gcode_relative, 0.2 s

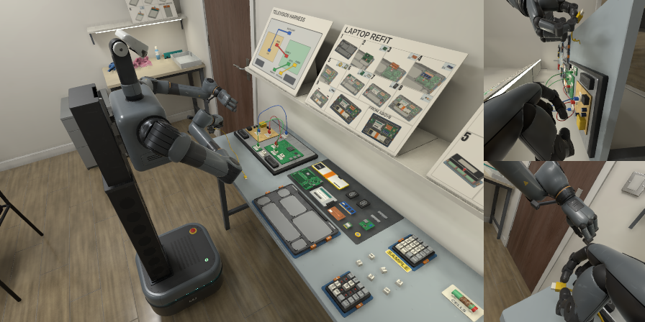R 419 205 82, 9 28 -96, 83 51 23, 0, tips 17 34 108, 25 57 109, 6 44 66, -13 41 58. L 603 298 114, 70 -31 -64, 25 95 -19, 5, tips 17 -31 108, 25 -61 109, 6 -44 75, -13 -40 67. Base. Camera -11 -1042 877, 33 71 -62, 89 -46 -6

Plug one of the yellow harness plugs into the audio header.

T1 G91 G1 X2.7 Y-0.2 Z12.4 A-1.6 B-5.5 C5.8 S0.6
T2 G91 G1 X0.0 Y0.0 Z0.0 A0.0 B0.0 C0.0 S4.5
